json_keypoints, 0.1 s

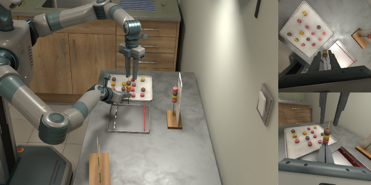R 635 -29 61, 54 72 -44, 80 -60 0, 2. L 650 -8 161, 0 0 -100, 80 -60 1, 32. Base. Camera 695 -1573 1005, 0 86 -51, 100 2 3
{"right": {"points": [569.2, -115.0, 112.9, 625.9, -22.4, 60.6, 643.2, -35.5, 60.7]}, "left": {"points": [649.1, -7.5, 280.5, 670.5, -23.4, 160.7, 628.9, 7.7, 160.4]}, "base": [0.0, 0.0, 0.000]}

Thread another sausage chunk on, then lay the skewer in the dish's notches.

{"right": {"points": [570.1, -114.8, 111.4, 627.6, -23.1, 58.6, 643.5, -35.2, 58.7]}, "left": {"points": [661.4, 26.2, 238.6, 682.7, 10.3, 118.8, 641.1, 41.4, 118.5]}, "base": [0.0, 0.1, 0.000]}
